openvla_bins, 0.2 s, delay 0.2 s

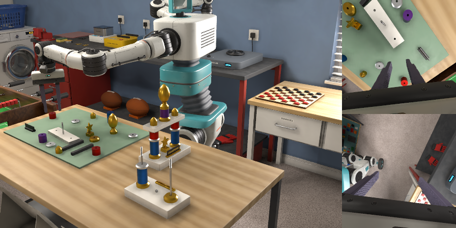R 209 -420 2269, 1 94 35, 44 -32 84, 128. L -512 -24 1643, 2 94 35, -95 12 -27, 46. Base. Camera 1506, -1 -94 -35

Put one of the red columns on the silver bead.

128 128 128 128 128 128 255 115 123 161 128 128 128 91 128 128 128
